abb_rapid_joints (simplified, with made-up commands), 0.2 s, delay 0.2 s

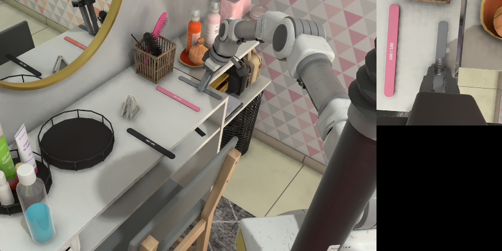R joints 0 80 12 45 0 42 -44, 730 108 14, 22 22 -95, 71 -71 0, 17. Torso joints 338. Camera -341 371 888, 71 -15 -69, -14 -99 7
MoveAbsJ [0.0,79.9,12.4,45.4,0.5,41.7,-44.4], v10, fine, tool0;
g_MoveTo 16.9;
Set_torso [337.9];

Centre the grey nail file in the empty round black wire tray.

MoveAbsJ [0.1,74.0,12.4,50.8,0.6,42.1,-43.3], v200, fine, tool0;
g_MoveTo 0.0;
